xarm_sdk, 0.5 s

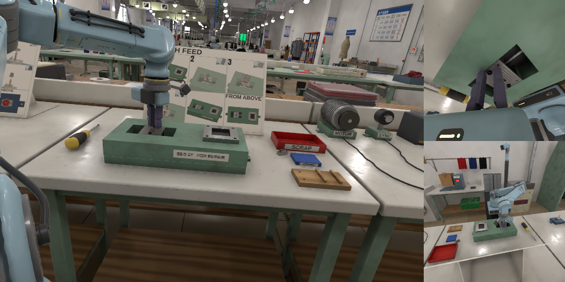R 613 -26 76, 0 0 -100, -53 -85 1, 15. Base. Camera -56 -173 298, 93 -1 -36, 3 -100 8
arm.set_servo_cartesian([612.9, -25.5, 76.4, 179.7, 0.1, -32.2])
arm.set_gripper_position(172)
base.move(0.0, 0.0, 0.0)

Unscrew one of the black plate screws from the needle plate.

arm.set_servo_cartesian([612.4, -22.0, 76.5, 179.7, 0.1, -64.8])
